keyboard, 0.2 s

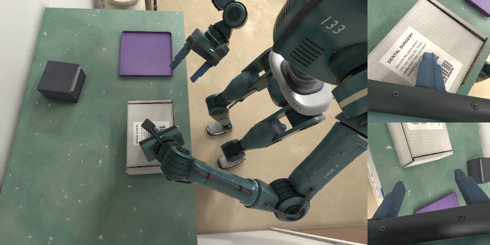R 48 569 391, -60 68 -42, -75 -66 2, 80. L -44 644 222, -33 72 61, 88 -1 48, 0. Base. Camera 744, 8 93 36, 100 -8 0

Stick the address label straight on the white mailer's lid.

L> d7 r6 w1 q1
